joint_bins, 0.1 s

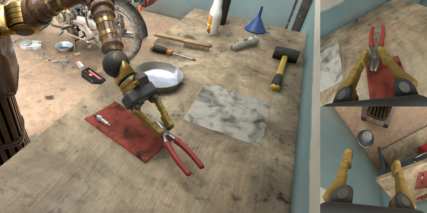R joints 132 12 86 90 130 95 -102, 365 6 179, 0 0 -100, 0 100 0, 100. L joints 138 44 11 79 58 24 90, 656 561 73, 77 39 -49, 45 -89 -1, 20. Torso joints 271. Camera 1127 341 543, -72 32 -61, 34 94 8

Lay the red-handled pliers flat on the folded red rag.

128 129 128 128 128 128 128 255 138 135 128 151 111 149 143 3 128
